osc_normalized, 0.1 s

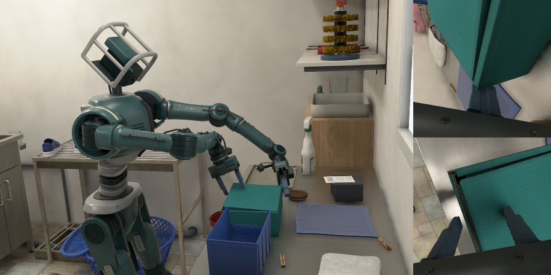R 453 57 979, 38 1 -93, 92 3 38, 64. L 650 116 947, 26 -80 -54, 0 56 -83, 0. Base. Camera 805 -1575 1598, -26 94 -24, 97 25 -6

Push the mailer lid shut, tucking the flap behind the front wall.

[0.000, 0.000, 0.000, 0.000, 0.000, 0.000, -0.16, 0.000, 0.000, 0.000, 0.000, 0.000, 0.000, 0.98, 0.000, 0.000, 0.000]
